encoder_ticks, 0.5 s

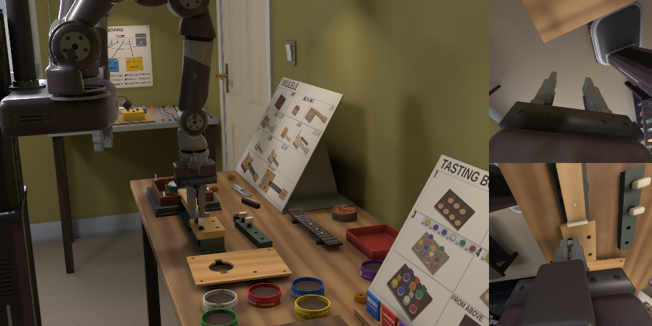R joints 2 34 58 97 0 -8 -91, 304 -195 81, 0 0 -100, 100 -2 0, 11. L joints 73 40 28 126 0 -15 74, 127 409 137, 0 0 -100, -54 -84 0, 50. Torso joints 860. Base. Camera 40 -1588 549, 26 94 -24, 96 -27 -3
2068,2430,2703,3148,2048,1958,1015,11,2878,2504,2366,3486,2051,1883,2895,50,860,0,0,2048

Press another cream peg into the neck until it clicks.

2070,2455,2706,3127,2042,1950,1020,0,2875,2501,2366,3488,2053,1884,2896,50,859,0,0,2048
